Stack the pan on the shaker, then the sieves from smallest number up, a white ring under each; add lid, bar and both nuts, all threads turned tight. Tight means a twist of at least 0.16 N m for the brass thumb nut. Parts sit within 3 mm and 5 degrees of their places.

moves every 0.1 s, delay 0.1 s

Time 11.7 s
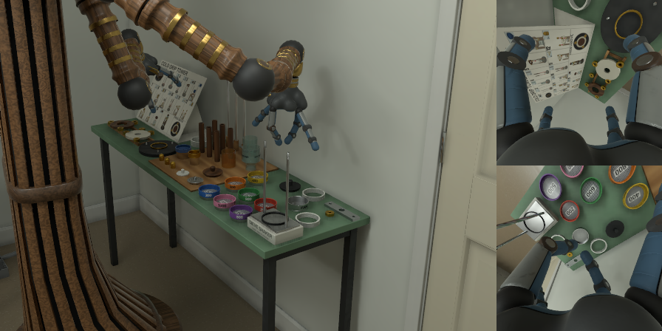C522 R530679748493600495579509561015t500483679i646500657m500517679r354500657e500601653 L405673897520582554510553416195t500610679i610500679m500390679r390500679e409639759

R507543489
R506545489
R506546490500499499500e492513506
R505545492e494511509
R504541494500500499500e493511510
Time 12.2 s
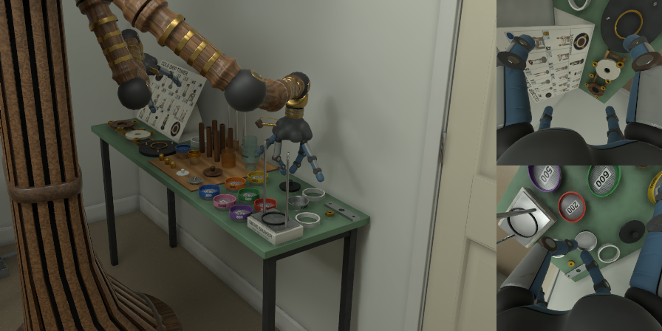C522 R534704742492600495578509562015t500483679i646500657m500517679r354500657e495609655 L405673897520582554510553416195t500610679i610500679m500390679r390500679e409639759

R502535496e493511511
R500528498e495509510
R499520499
R499510500
R499502500
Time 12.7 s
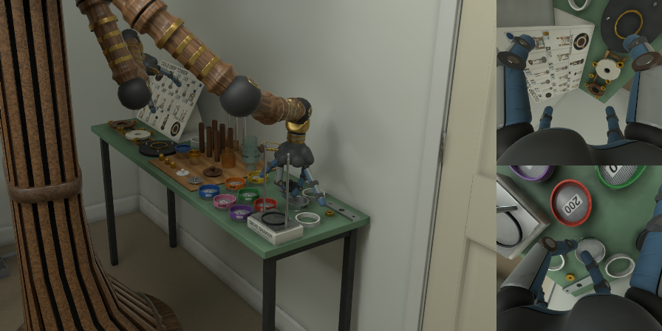C522 R535720740493600495578509562015t500483679i646500657m500517679r354500657e493613659 L405673897520582554510553416195t500610679i610500679m500390679r390500679e409639759

hold
hold
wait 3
R499499501
hold
hold
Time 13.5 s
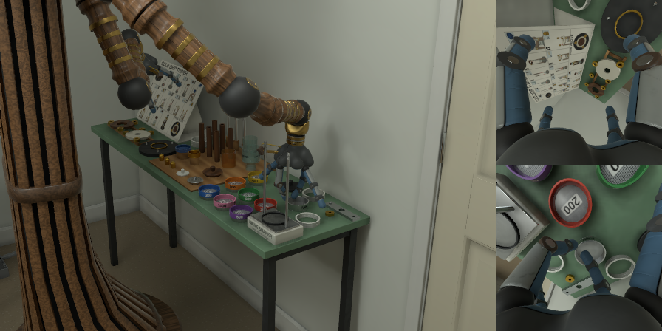C522 R536720740493600495578509562015t500483679i646500657m500517679r354500657e493613659 L405673897520582554510553416195t500610679i610500679m500390679r390500679e409639759

hold
R500505500
R500512500
R499514500
R499512500t500503500m500497500
